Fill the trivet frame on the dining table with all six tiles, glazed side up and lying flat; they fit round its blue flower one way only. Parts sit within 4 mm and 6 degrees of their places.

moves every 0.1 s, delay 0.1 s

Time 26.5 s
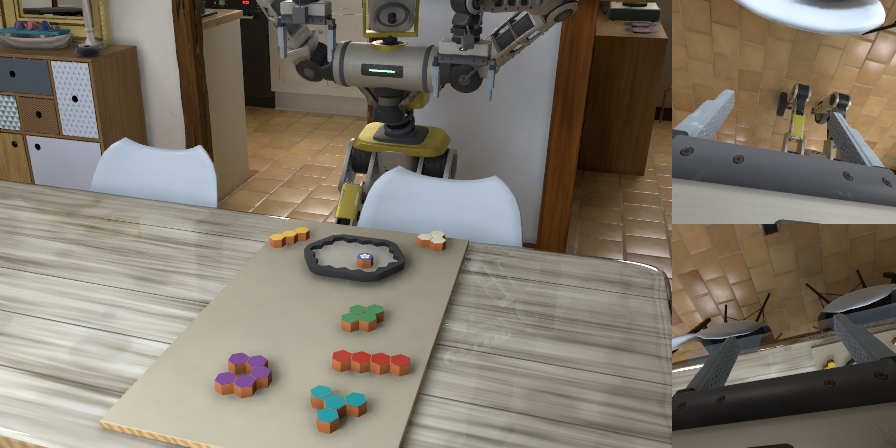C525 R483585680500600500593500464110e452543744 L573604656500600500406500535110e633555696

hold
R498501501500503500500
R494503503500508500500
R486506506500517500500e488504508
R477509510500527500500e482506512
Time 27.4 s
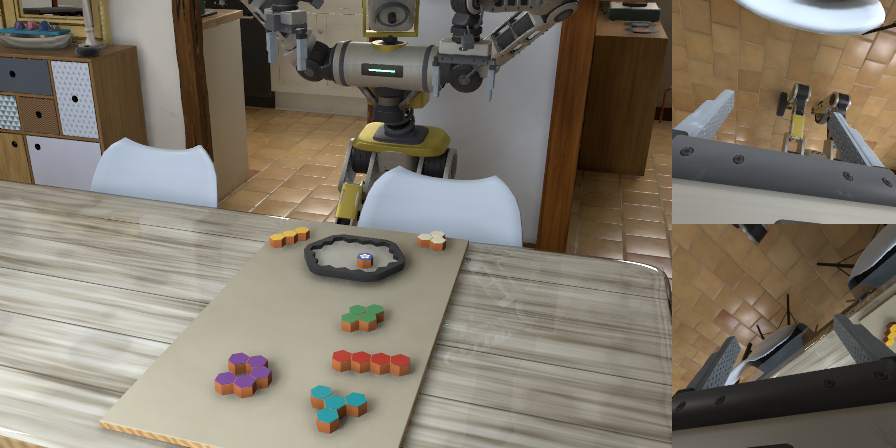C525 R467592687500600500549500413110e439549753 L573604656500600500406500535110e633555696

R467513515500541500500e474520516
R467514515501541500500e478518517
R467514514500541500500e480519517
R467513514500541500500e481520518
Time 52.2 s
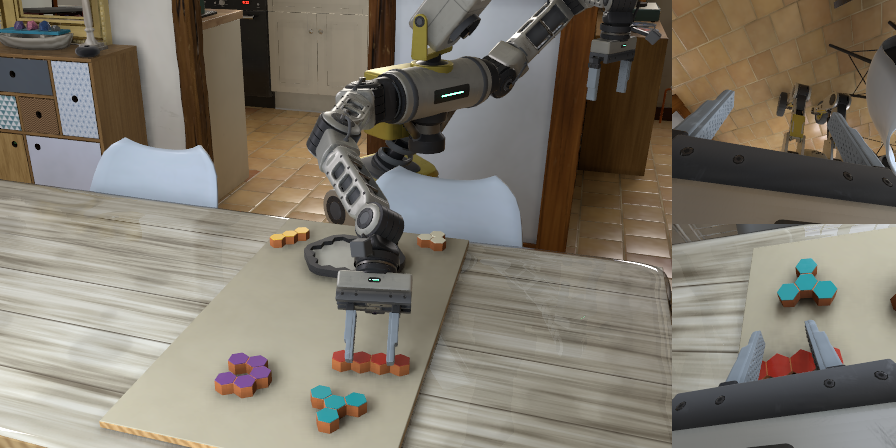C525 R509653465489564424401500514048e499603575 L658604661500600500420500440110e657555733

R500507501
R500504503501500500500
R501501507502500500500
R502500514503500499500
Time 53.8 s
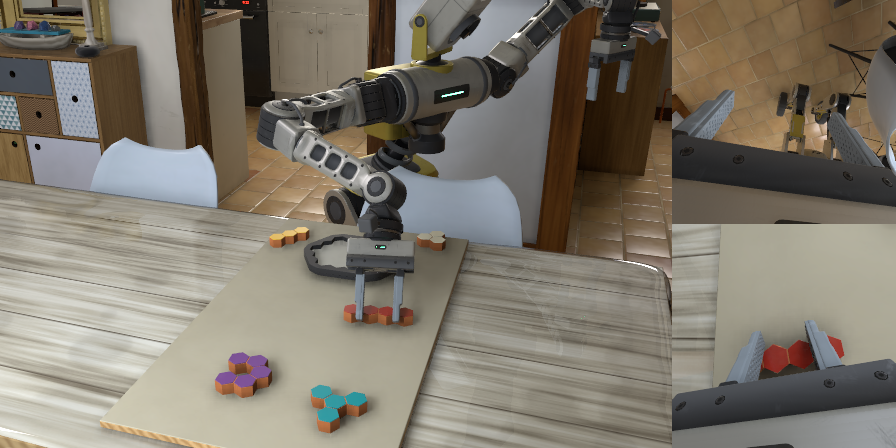C525 R515656501492580440401500514048e472599587 L658604661500600500420500440110e657555733

hold
hold
hold
R499493500
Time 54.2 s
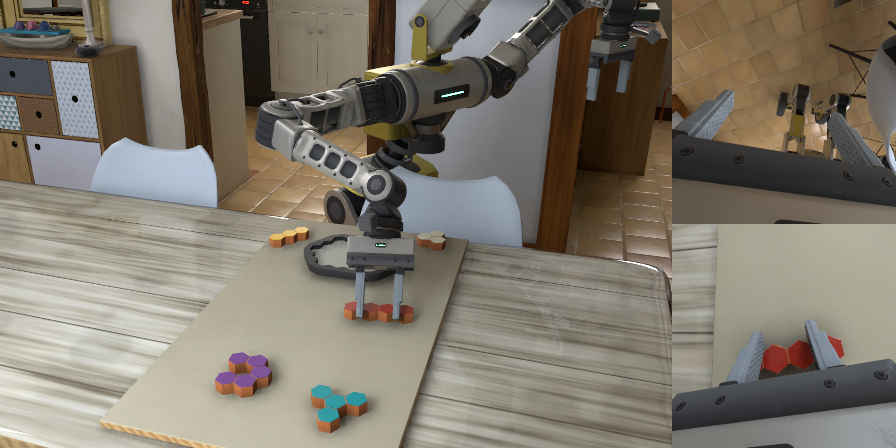C525 R515657503492580441401500514048e472599588 L658604661500600500420500440110e657555733

R499484500501499501497
R500480500502495500500
R501485500504490500500
R501491501508481500500
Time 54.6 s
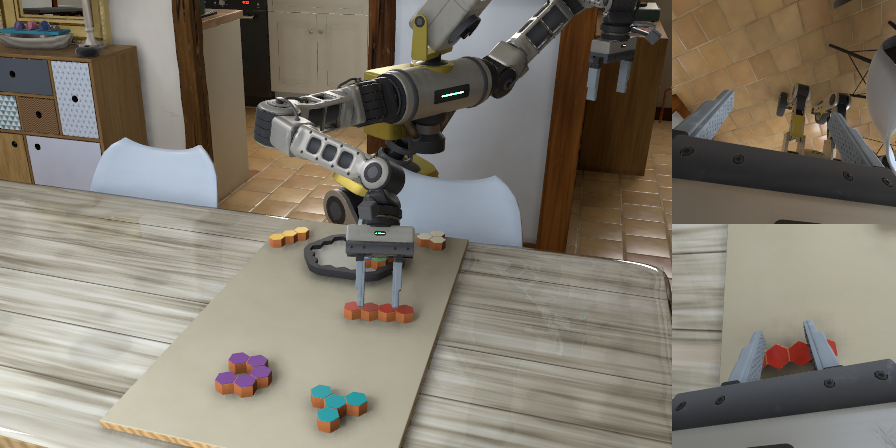C525 R515651503495582443400500509045e471598588 L658604661500600500420500440110e657555733

R501495502512471501500
R501498503514465503500
R502500505515462505500
R502501505514460507500
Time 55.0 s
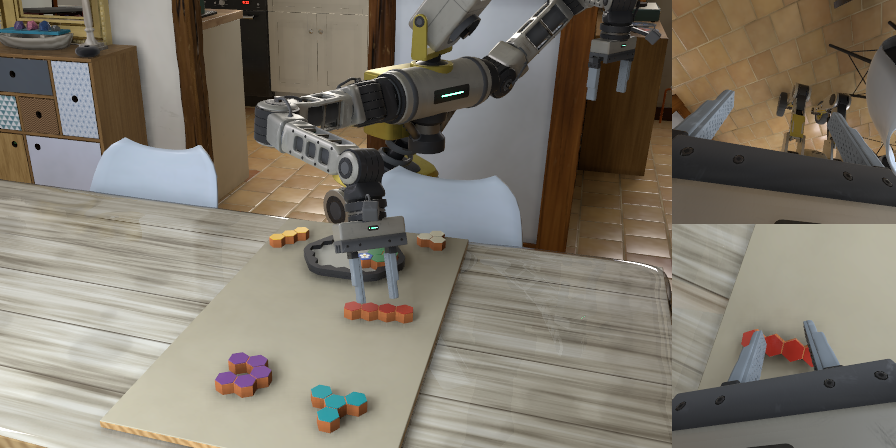C525 R515649504515592465409499459045e472597587 L658604661500600500420500440110e657555733

R502501506513460509500
R502501506512460511500
R501501507510460513500
R500502507507463513500e529492488
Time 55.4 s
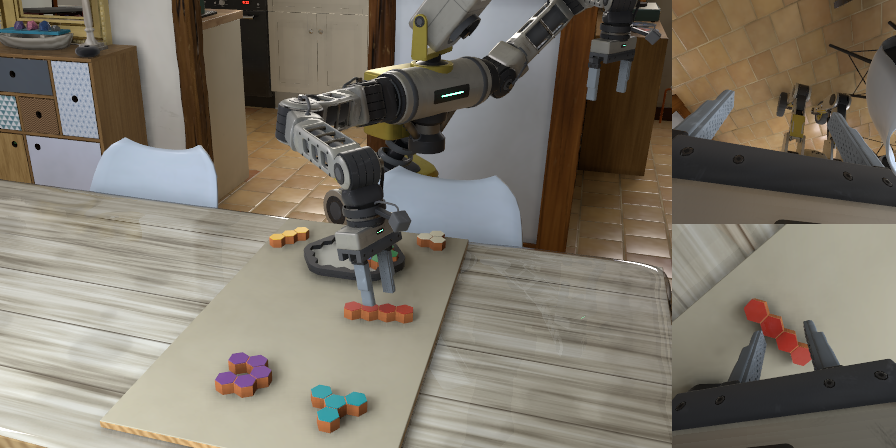C525 R516649507515598489442500419045e482596582 L658604661500600500420500440110e657555733

R500502506505467512500e523494492
R499502504503476510500
R499503503502485506500
R499502501501493503500
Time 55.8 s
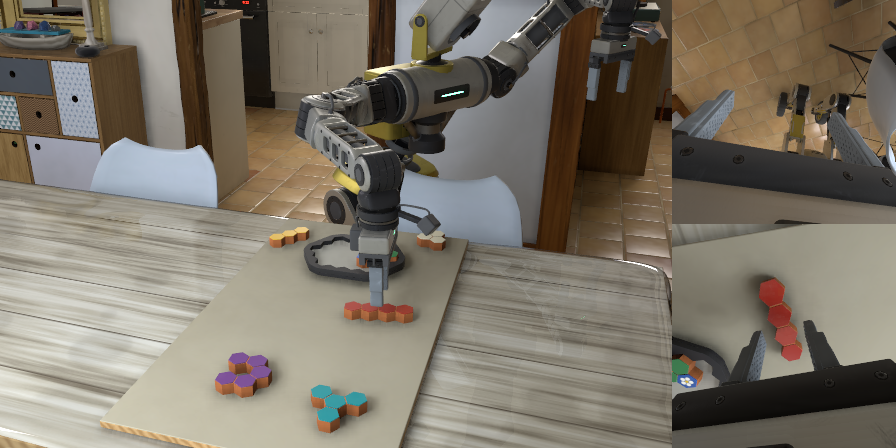C525 R516650509501600500483500402045e492594577 L658604661500600500420500440110e657554733

R500501500500498501500
hold
hold
hold
R500504500
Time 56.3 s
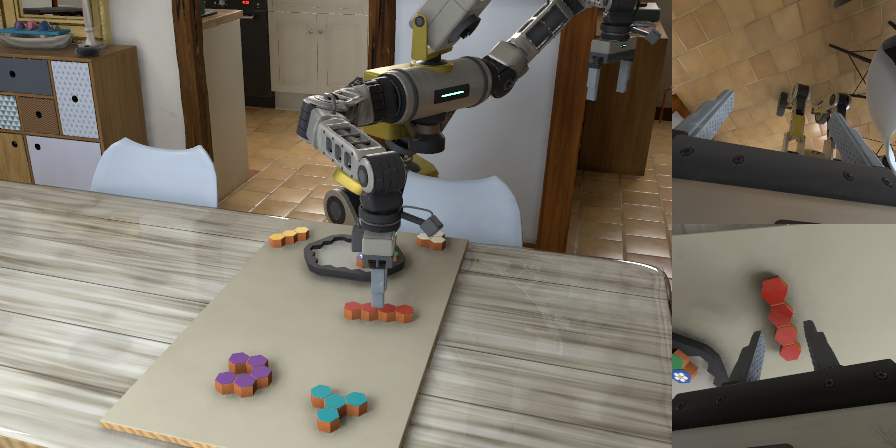C525 R516650509500600500485500401045e493594577 L658604661500600500420500440110e657555733

R500509500500499500500
R499513500
R500513500
R500511500
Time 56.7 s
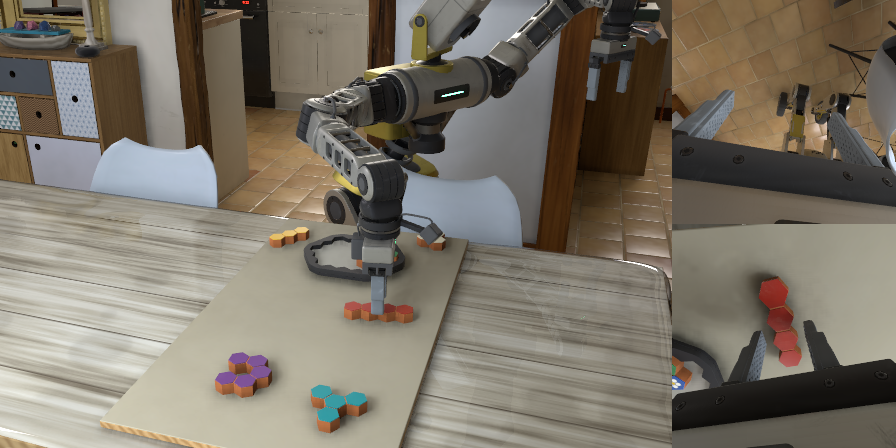C525 R516655509500600500485500401045e492595577 L658604661500600500420500440110e657555733

R500508500
hold
hold
R500500500500500500460
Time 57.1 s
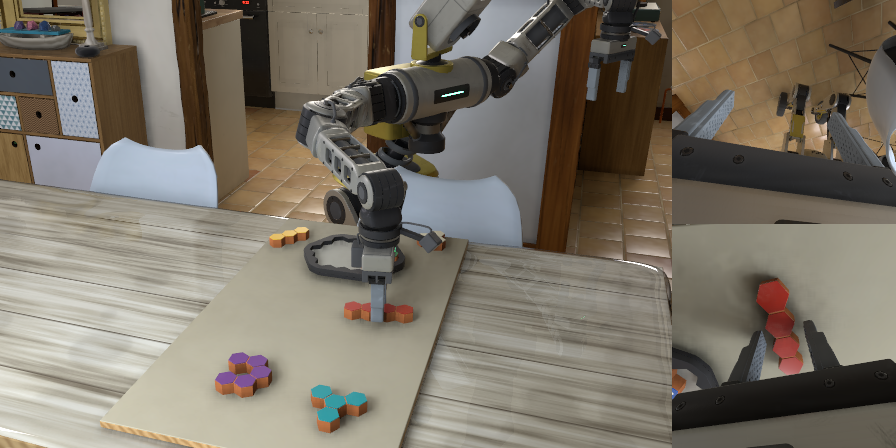C525 R516657509500600500485500401045e492597577 L658604661500600500420500440110e657555733

R500500500500500500460
R500500500500500500460
R500500500500500500490
R500500500500500500490
R500500500500500500490
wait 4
R500491500
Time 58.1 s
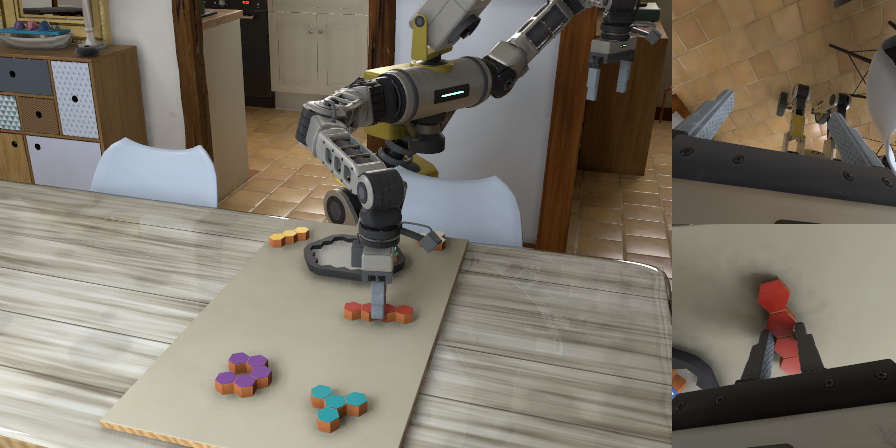C525 R516657509500600500485500401026e492597577 L658604661500600500420500440110e657555733

R500481501
R500473507500501500500
R499471515
R498478528500502500500
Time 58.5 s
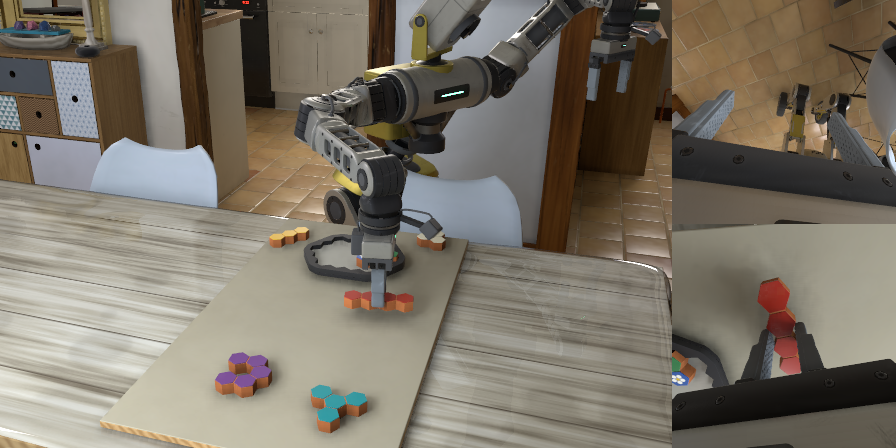C525 R515649511500600500485500401026e488593579 L658604661500600500420500440110e657555733

R496487540500504500500
R495493549500504500500
R496496554501504500500
R496499555501505500500
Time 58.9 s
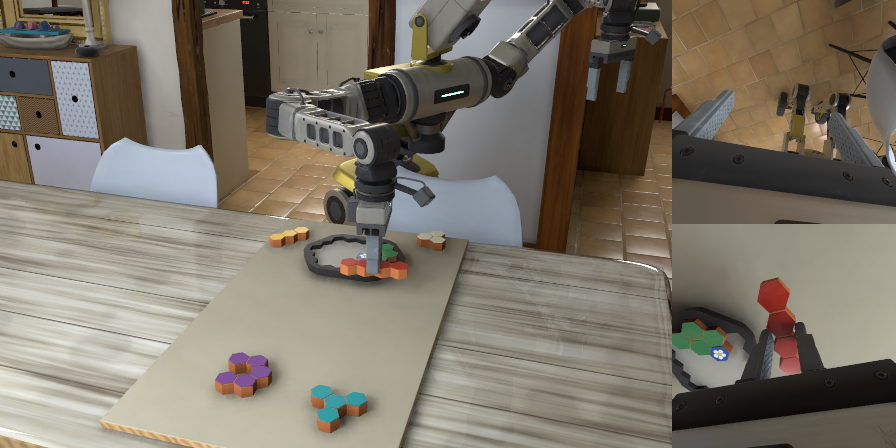C525 R514644526500600499481499402026e474594586 L658604661500600500420500440110e657555733

R496500555501505500500
R495500556501504500500
R495500555501504500500
R496503551501505500500
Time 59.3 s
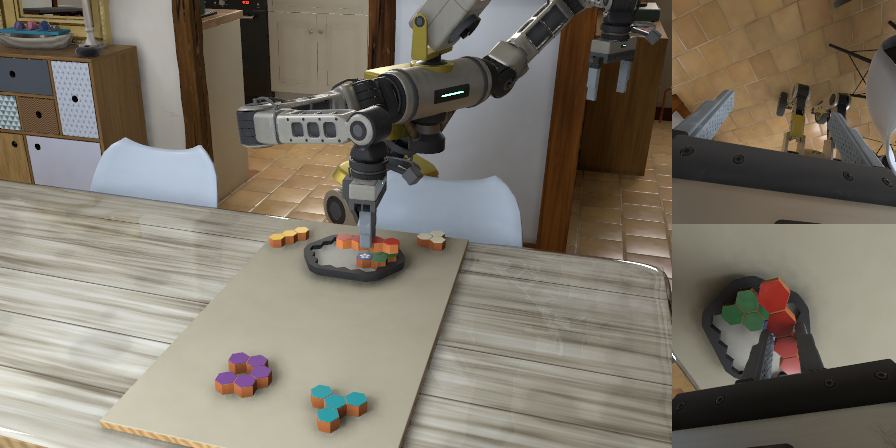C525 R512643553500600499473499404026e457604601 L658604661500600500420500440110e657555733

R497505546501504500500e485520522
R497507534502503500500
R498508521
R499508510
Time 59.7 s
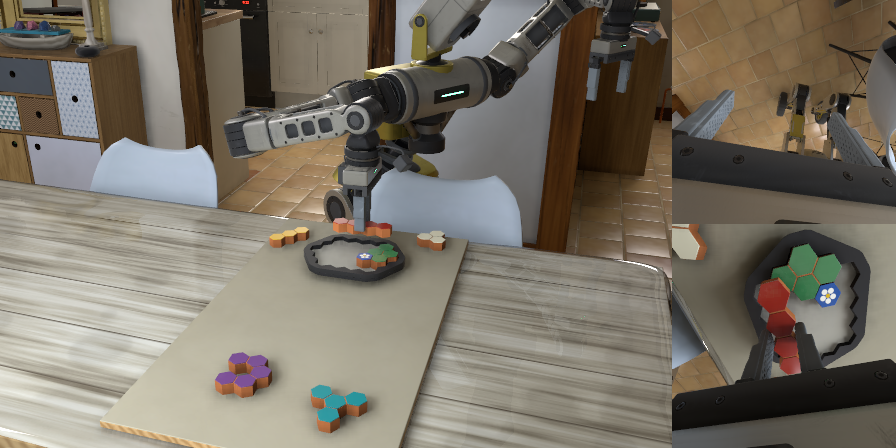C525 R511645570500600500468499405026e453611608 L658604661500600500420500440110e657555733

R500507503500500500500
hold
hold
hold
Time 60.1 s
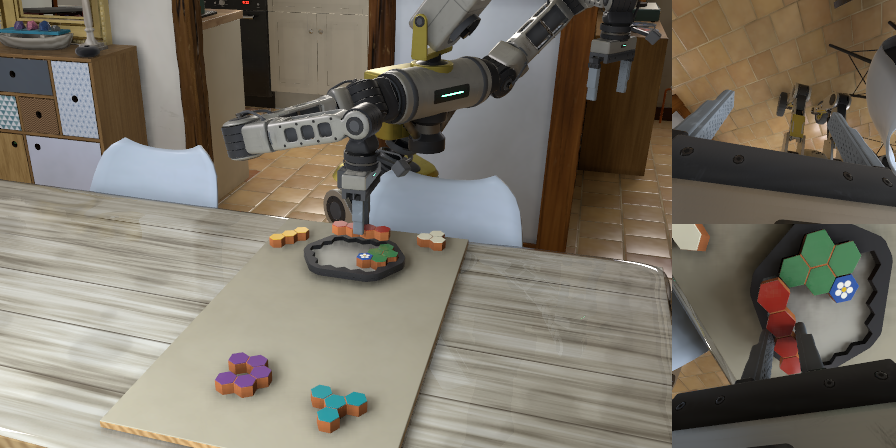C525 R511648572500600500468500405026e452611609 L658604661500600500420500440110e657555733

R500501501
R500503501
R500505501
R500506500
R499507500
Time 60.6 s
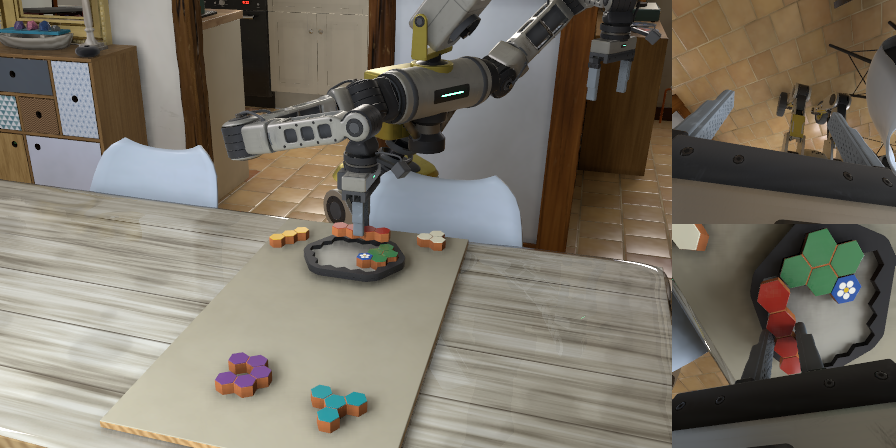C525 R511649572500600500468500405026e452611609 L658604661500600500420500440110e657555733

R499507500
R500508500
R501507500
R501506500500501500500
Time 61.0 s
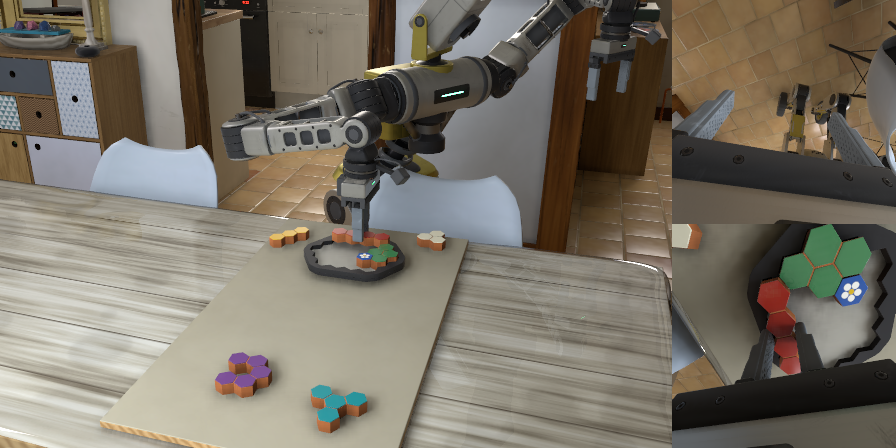C525 R511652572500600500468500405026e452612610 L658604661500600500420500440110e657555733

R500504501
hold
R500500500
hold
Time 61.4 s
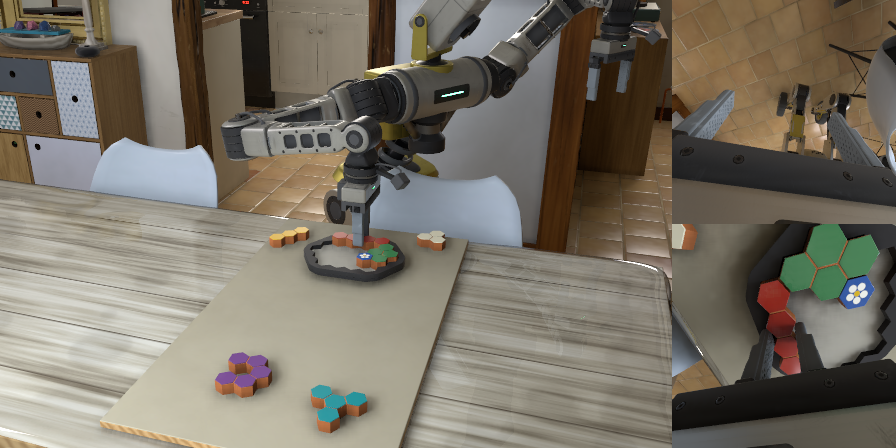C525 R511654572500600500467500406026e451612611 L658604661500600500420500440110e657555733

R500500500
R500500500500500500510
R500500500500500500506
hold
hold
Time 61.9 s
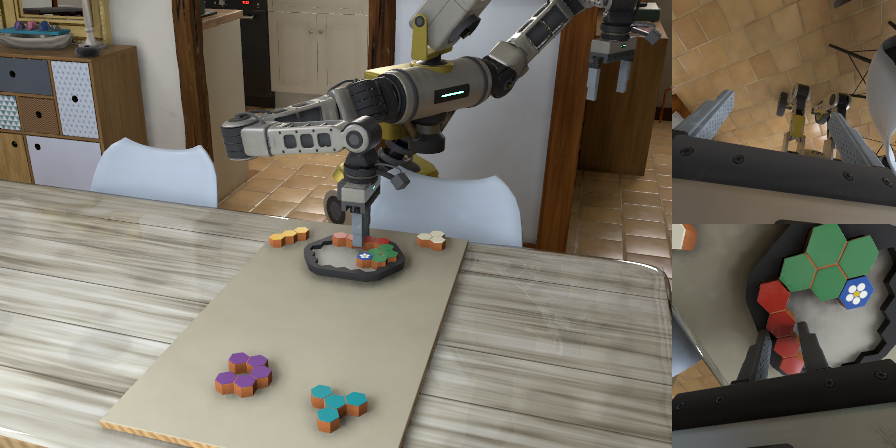C525 R511654572500600500467500406032e451612611 L658604661500600500420500440110e657555733

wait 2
R500491500
R499482500500500500540
R494482502500503500540
R486488505500507500540
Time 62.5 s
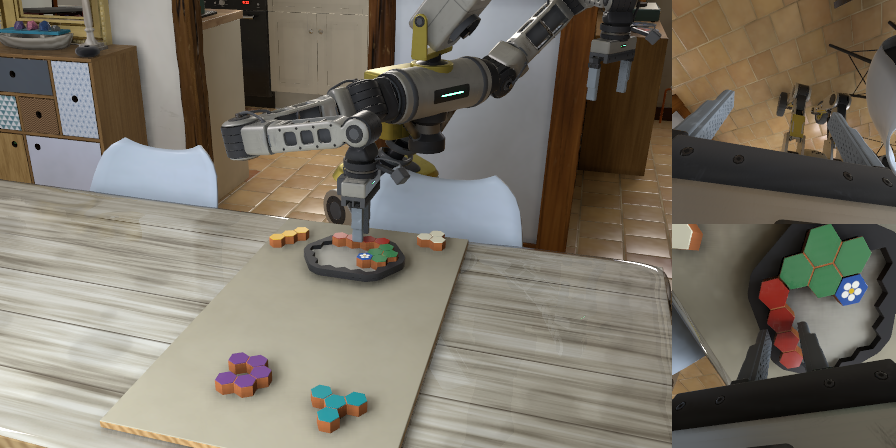C525 R511650572500600500467500406032e452611610 L658604661500600500420500440110e657555733

R474493509500514500540
R463496513500520500540e486512534
R455499515500524500540e483505544
R452500516501526500533e483497549
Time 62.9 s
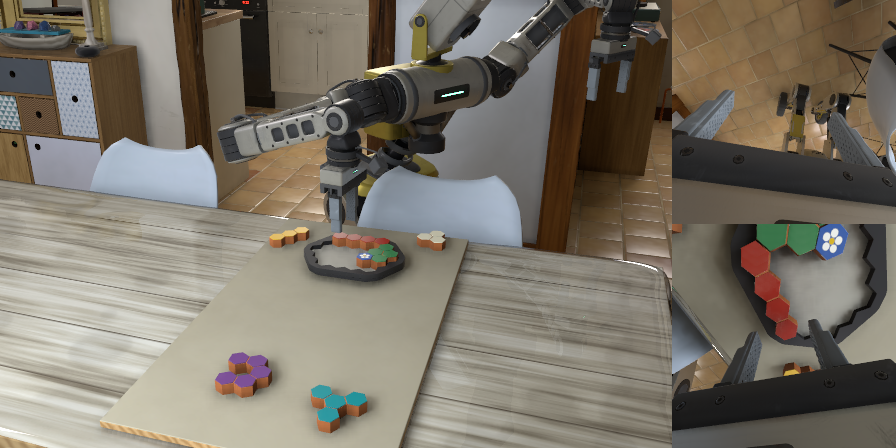C525 R500647576500600500449500414071e448616619 L658604661500600500420500440110e657554733

R453501516501526500500e487490548
R458503514500523501500e490484545
R469506510500516501500e494483534
R481507506500510501500e497484522
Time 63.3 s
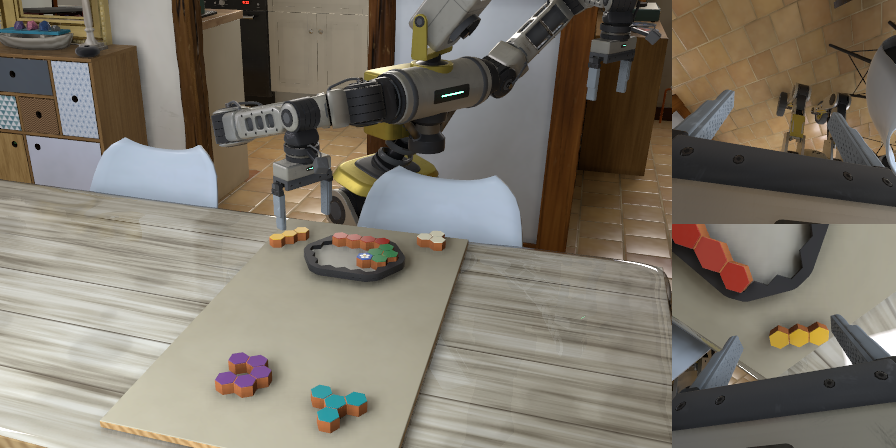C525 R481647583500600500421500438104e442612640 L658604661500600500420500440110e657555733

R491507503500505500500e499487512
R497506501e500491504
R500504500e500496501
hold
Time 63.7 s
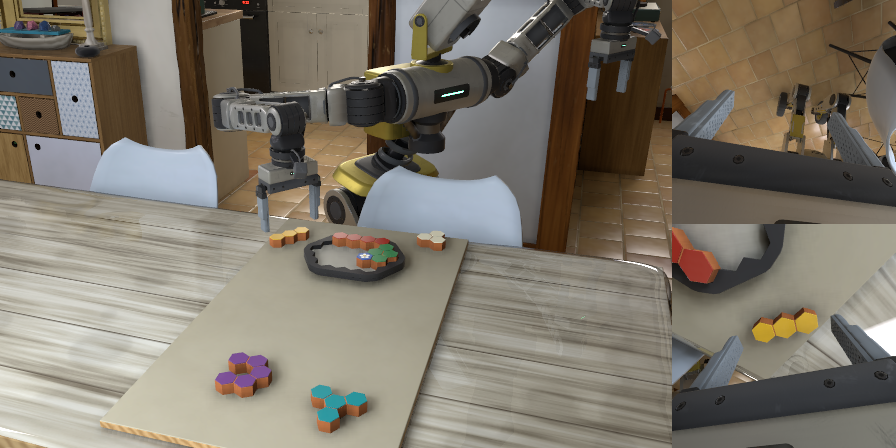C525 R475650584500600500416500446104e441607647 L658604661500600500420500440110e657555733

hold
hold
R500504500500499500500
R500509500
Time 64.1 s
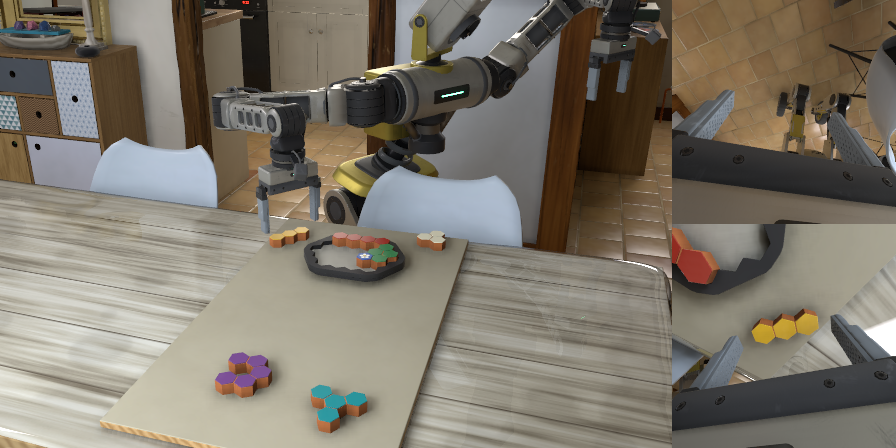C525 R476650584500600500416500446104e441607647 L658604661500600500420500440110e657555733

R500512500
R500513500
R500512500
R500508500
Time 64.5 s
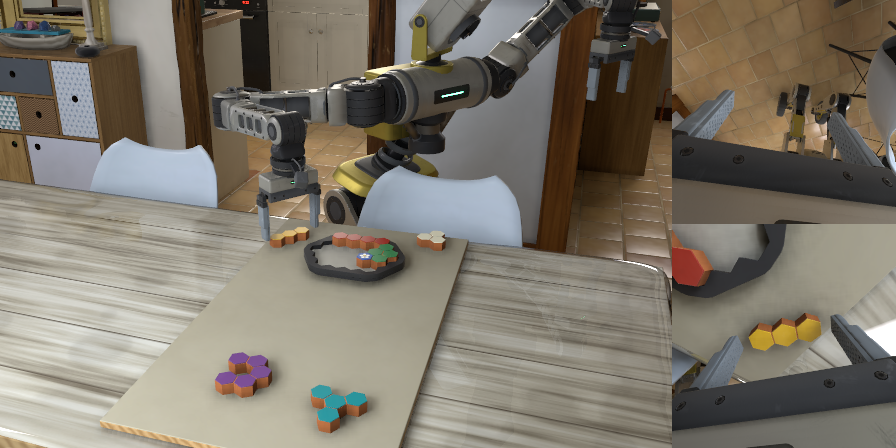C525 R476655584500600500416500445104e441607647 L658604661500600500420500440110e657555733

R500504500
hold
hold
R500500500500500500460
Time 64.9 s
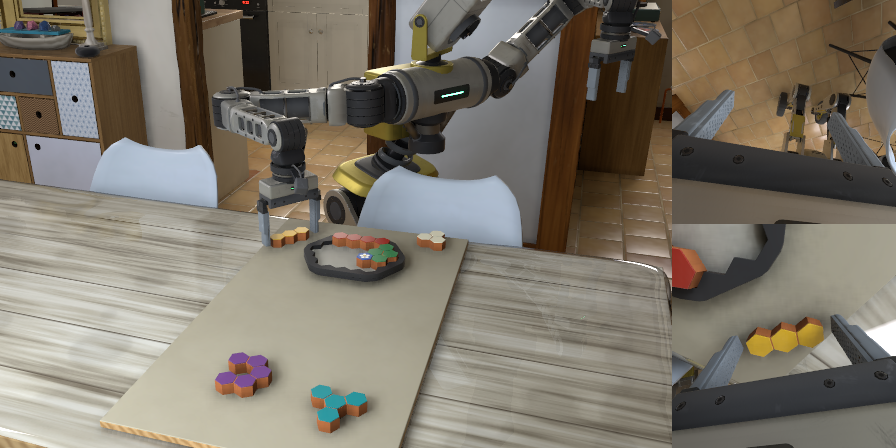C525 R475657584500600500416500445104e441607648 L658604661500600500420500440110e657555733

R500500500500500500460
R500500500500500500460
R500500500500500500490
R500500500500500500490
R500500500500500500490
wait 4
R500490500
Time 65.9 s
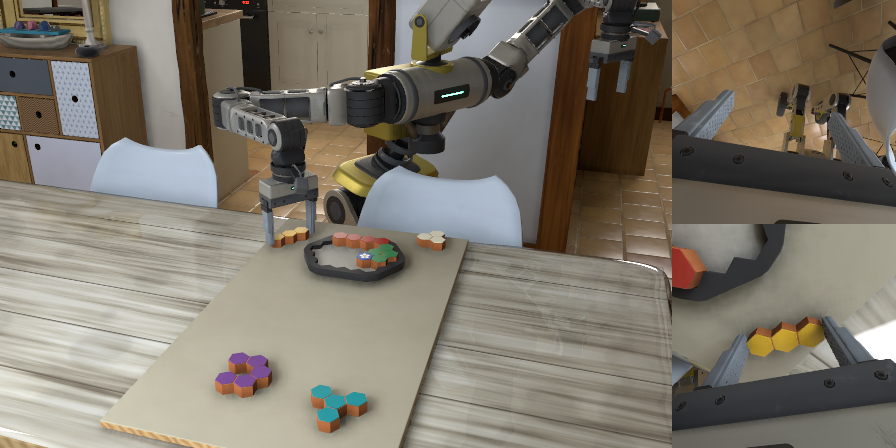C525 R475657584500600500416500445085e441606648 L658604661500600500420500440110e657555733

R501480499
R504474495500503500500
R509473489500508500500e500489481
R517479479500515500500e503487468 Le500498500
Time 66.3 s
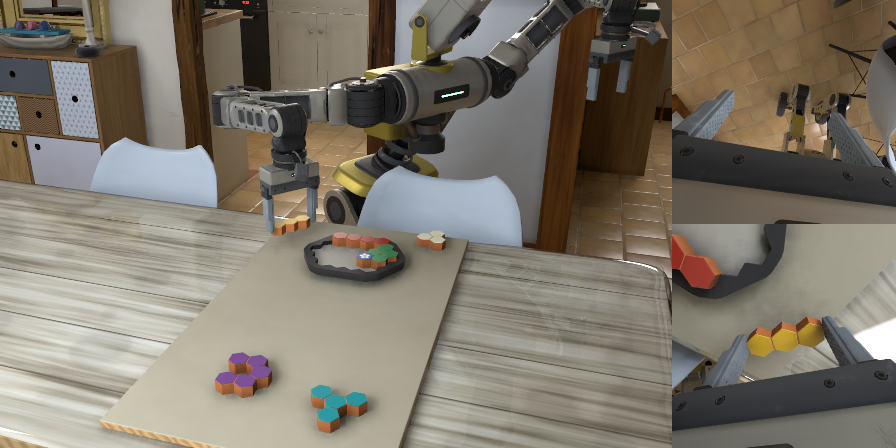C525 R477647582500600500413500450085e441604644 L658604661500600500420500440110e657554733

R525487470500521500500e506492457
R530494463500525500500
R533496459500527500500
R534498458500528500500
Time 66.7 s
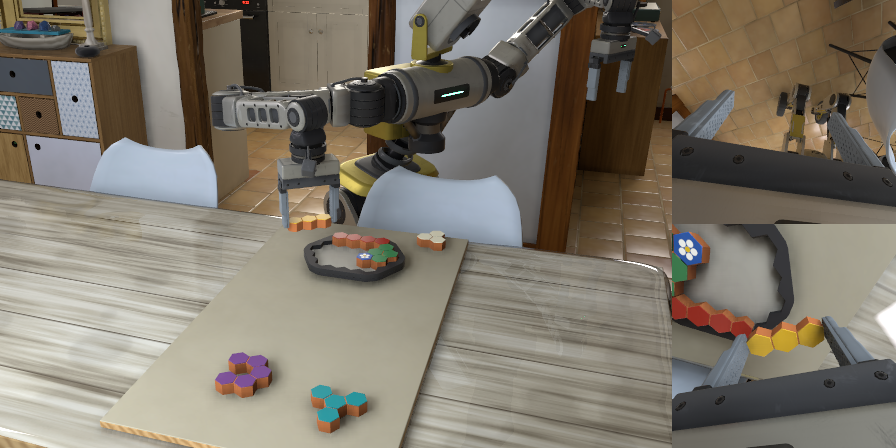C525 R488644569500600500402500479085e444601628 L658604661500600500420500440110e657554733

R533500459499528500500
R531502462499526500500
R528505466499524500500
R520507475499518500500
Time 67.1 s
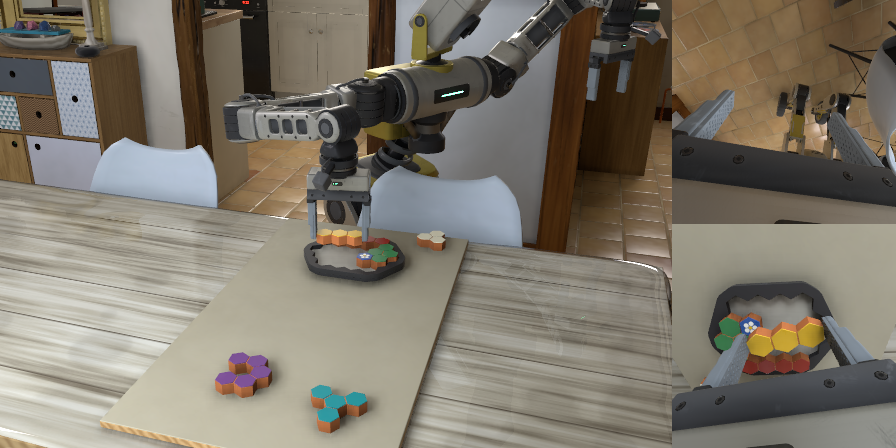C525 R502644552500600501402500518085e453602607 L658604661500600500420500440110e657554733

R512508484499511500500
R505507493
R501506498500501500500
hold
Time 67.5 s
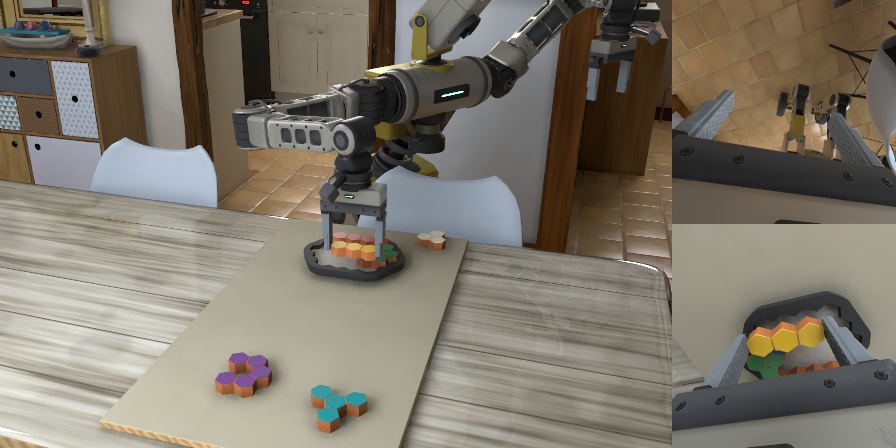C525 R506647546500600500405500532085e459603599 L658604661500600500420500440110e657554733

hold
R500500500
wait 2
R499501500500501500500
R499503500
R499505500
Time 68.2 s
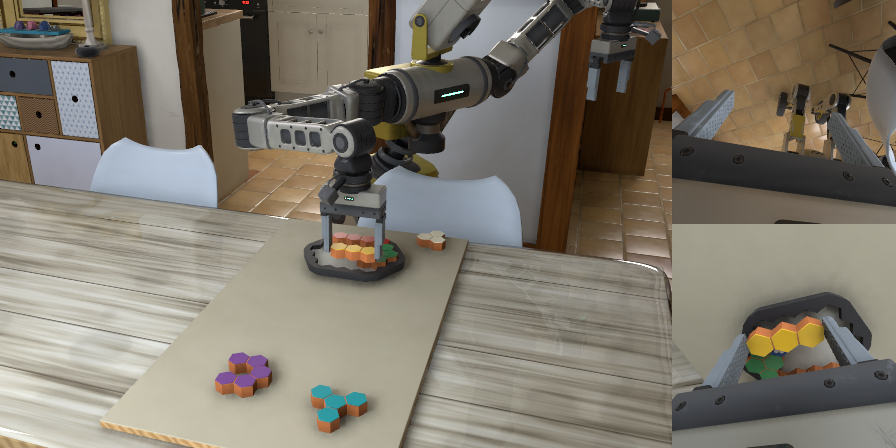C525 R506648546500600500406500533085e459603600 L658604661500600500420500440110e657554733

R500506500
R500507500
R500507500
R500507500
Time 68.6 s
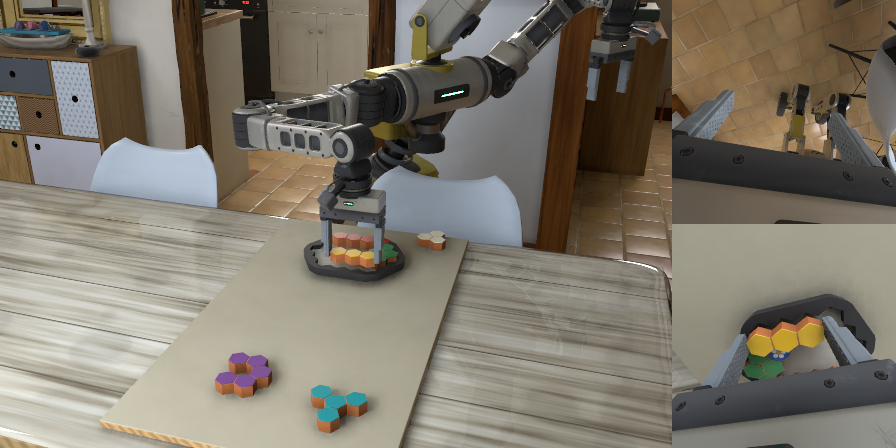C525 R506651546500600500406500533085e458603600 L658604661500600500420500440110e657554733

R500507500
R500506499
R500504499
R500502500
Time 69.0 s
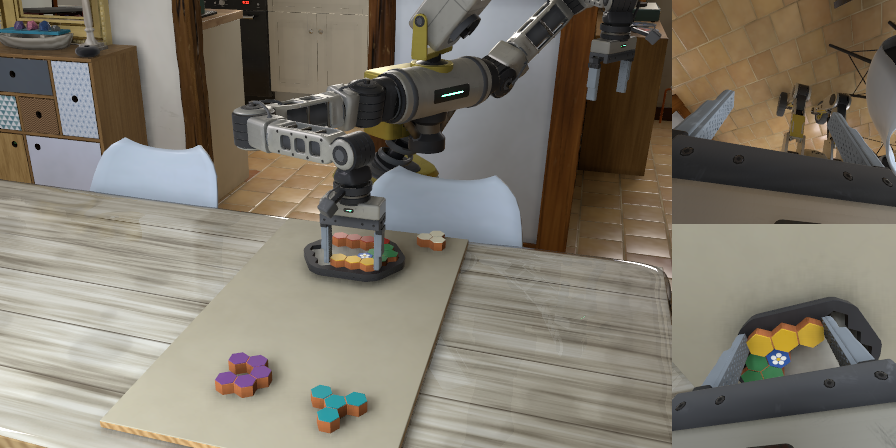C525 R506654546500600500406500533085e458603600 L658604661500600500420500440110e657554733

R500501500
hold
hold
R500500500500500500510
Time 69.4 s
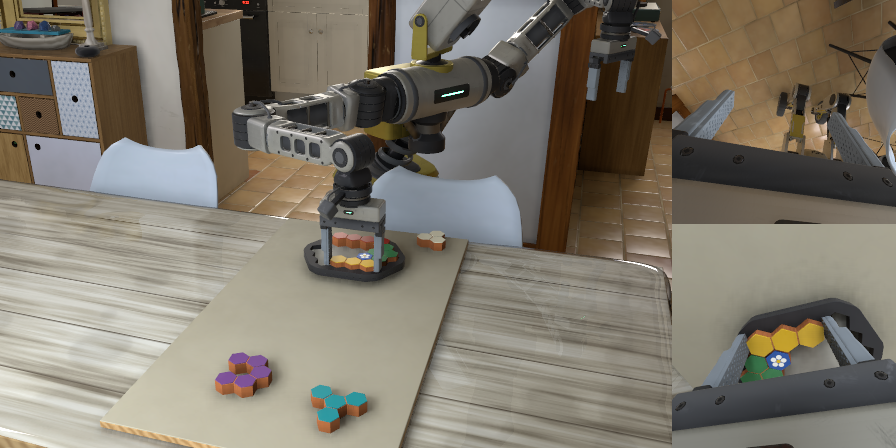C525 R506654546500600500406500533085e458603600 L658604661500600500420500440110e657554733

R500500500500500500506
hold
hold
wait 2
R500490500
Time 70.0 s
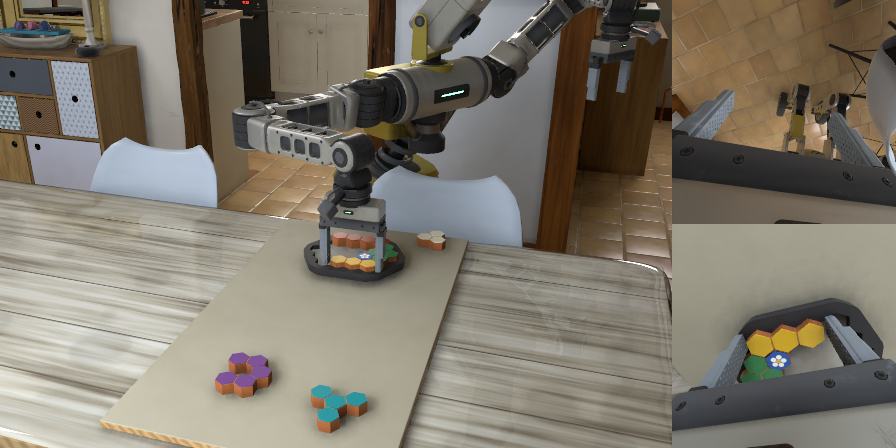C525 R506654546500600500406500533091e458603600 L658604661500600500420500440110e657554733

R500481499500500500515
R500482493498500501500
R499490486495500502500
R499494472491500503500
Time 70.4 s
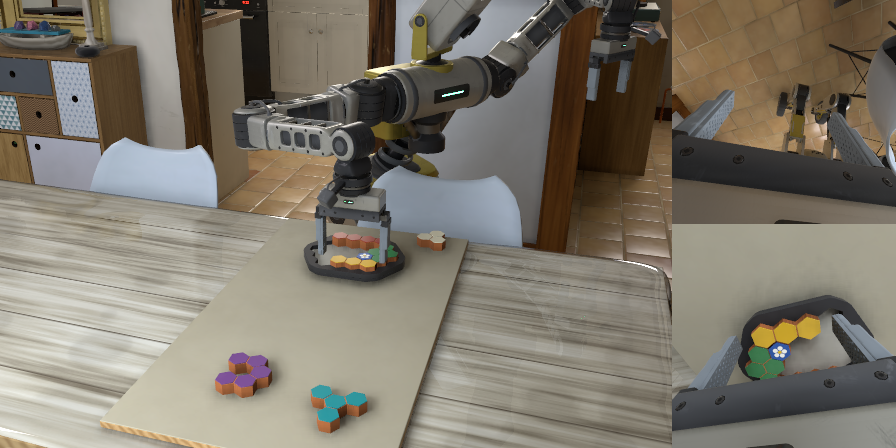C525 R506649544499600499406500533106e459603599 L658604661500600500420500440110e657554733

R499495460487500505500
R498497452484500506500
R498497448482500506500
R498498446481500506500
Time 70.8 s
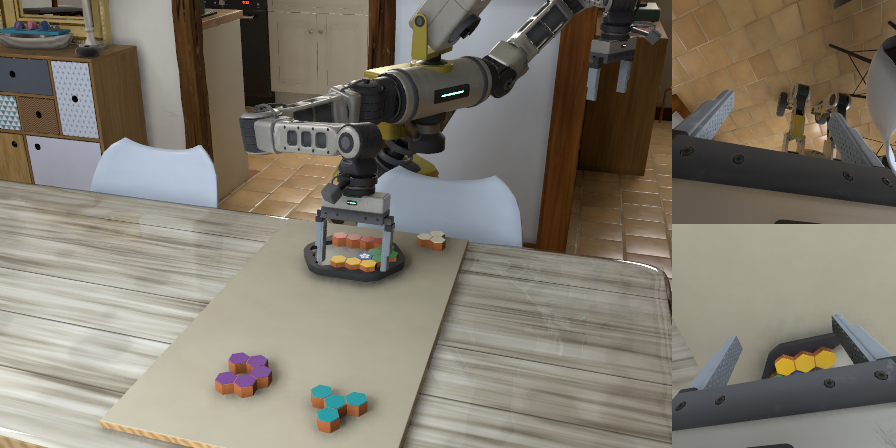C525 R505646526492597478406500533106e465604593 L658604661500600500420500440110e657554733

R498498446480500506500
R497499446481500507500e515501487
R497499446481500507500
R498498446481500506500
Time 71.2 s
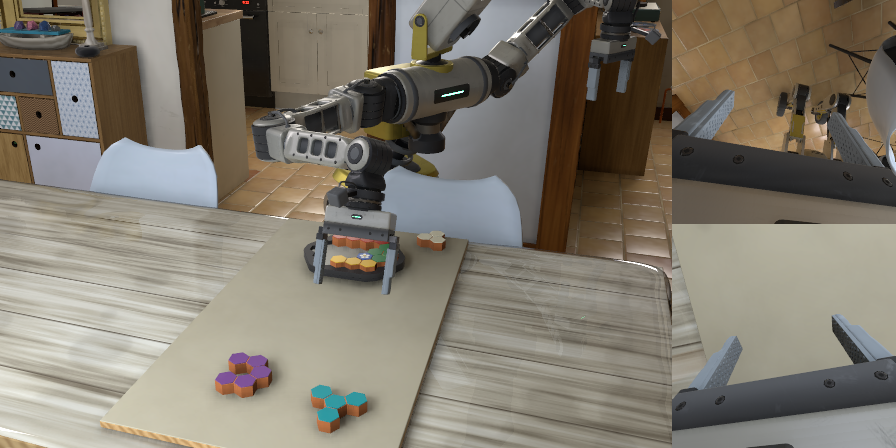C525 R504646503483587453406499534106e473605587 L658604661500600500420500440110e657554733

R498499447481500506500
R498499447480500507500
R498499447481500507500
R498501450482500506500
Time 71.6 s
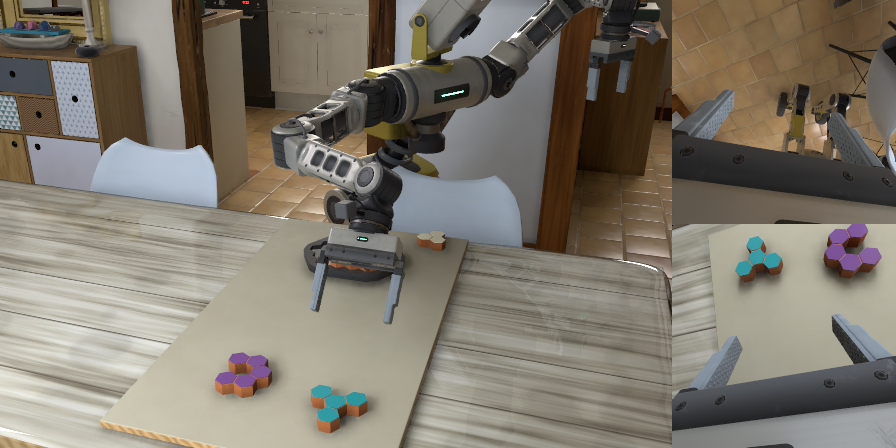C525 R503645483476571434406500534106e481608582 L658604661500600500420500440110e657554733

R499503456484500505500
R499506468488500504500
R500507481492500503500
R500506491
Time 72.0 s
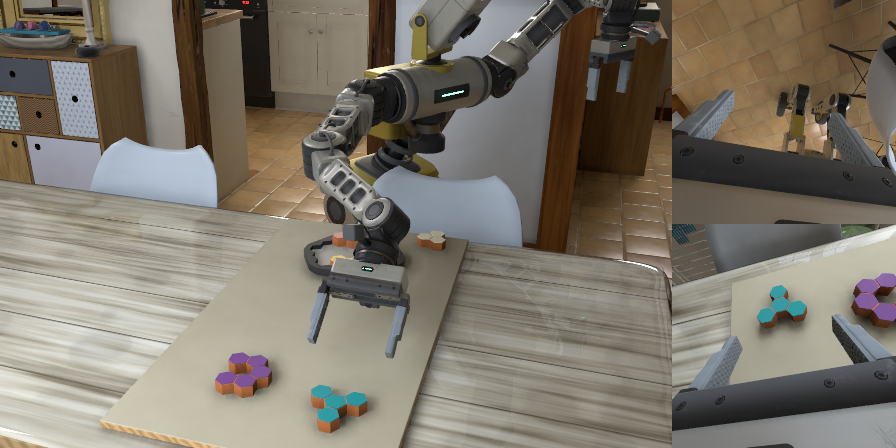C525 R502646464471553421406500534106e495612576 L658604661500600500420500440110e657554733

R500506497
hold
hold
hold
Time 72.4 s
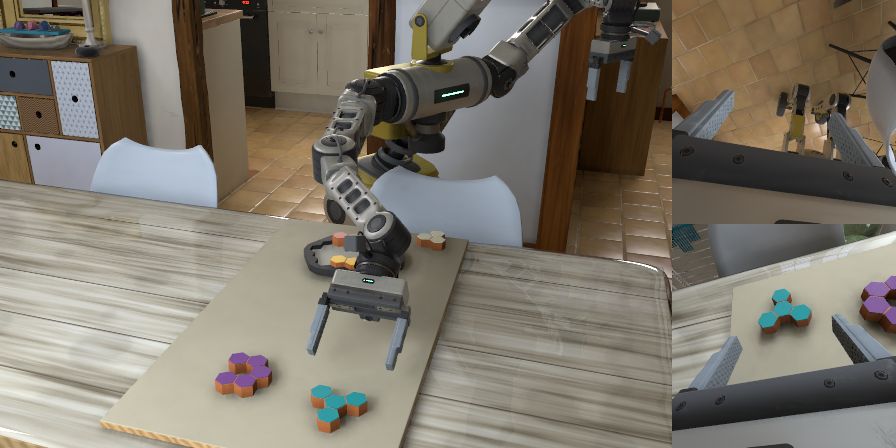C525 R502648462470550419406500534106e498613576 L658604661500600500420500440110e657554733

hold
R498501500
R497500500 B500500502
R496500500 L500500501 B500500504
R497500501499501500500 L501500503500499500500 B500500506
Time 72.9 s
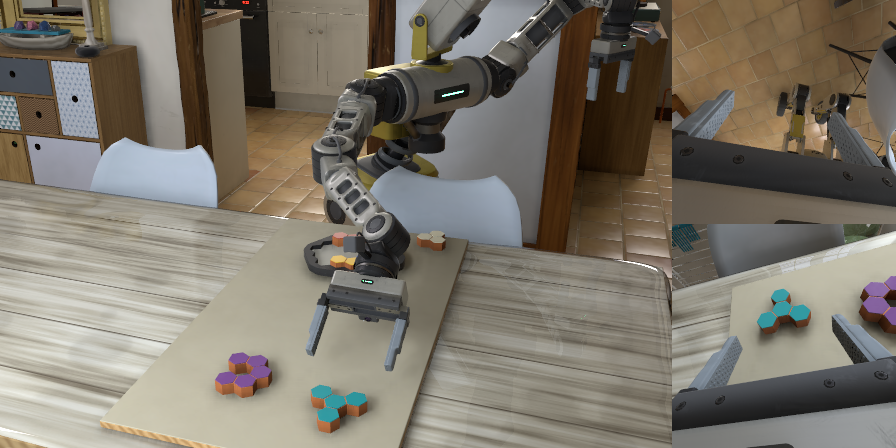C525 R502649462471550419406500534106e499613575 L658604662500600500421500439110e657554734

R494500502 L501500504 B500500507
R491500502500501500500 L501500503 B500500509
R487500502 L501500503500499500500 B500500511
R486500503500502500500 L501500503 B500500513
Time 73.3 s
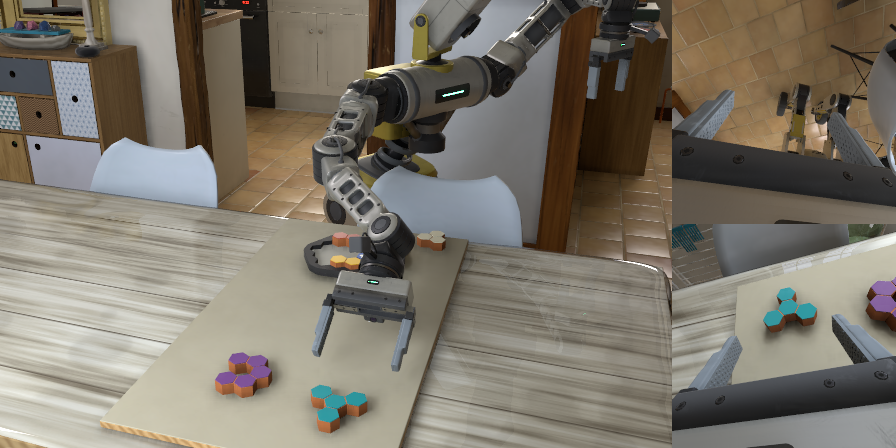C525 R505649461472550418405500533106e499613575 L660604666500600500423500436110e656555738

R483500504500503500500 L501500503500499500500 B500500514
R481500504500503500500 L501500503 B500500516
R477500505500503500500 L500500503 B500500517
R475500505500503500500 L500500503500499500500 B500500518
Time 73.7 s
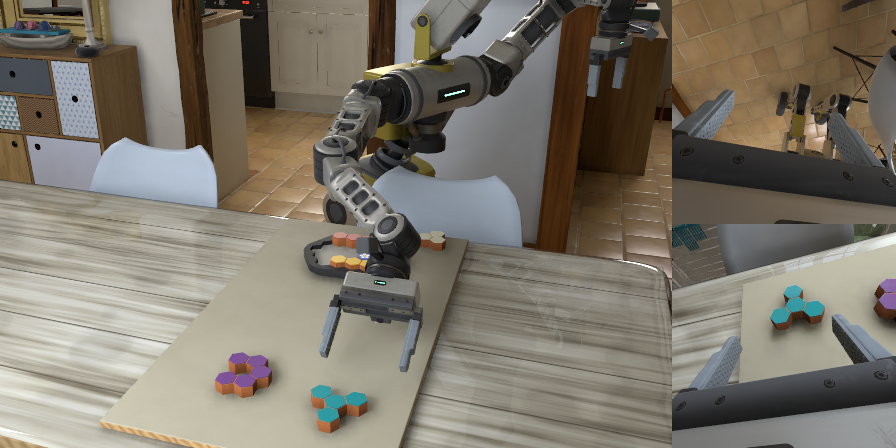C525 R507649461472550418405500532106e499613574 L661604672500600500427500432110e653556744

R472500505500503500500 B500500520
R471500506500503500500 L501500502 B500500521
R469500506500504500500 L500500502 B500500522
R467500507500504500500 L500500502 B500500522
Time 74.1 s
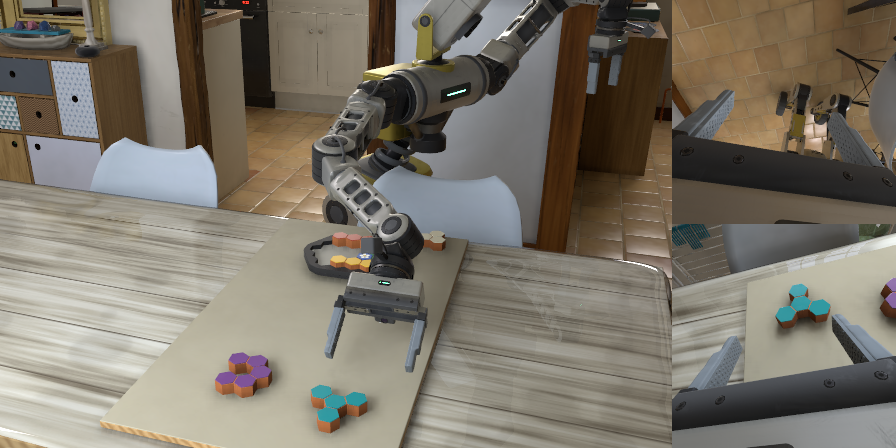C525 R508649460473550418405500531106e498612573 L662604679500600500431500427110e651556749

R466500507500504500500 L500500502500499500500 B500500523
R463499507500505500500 B500500524
R463500507500505500500 L500500501 B500500524
R462500508500505500500 B500500524
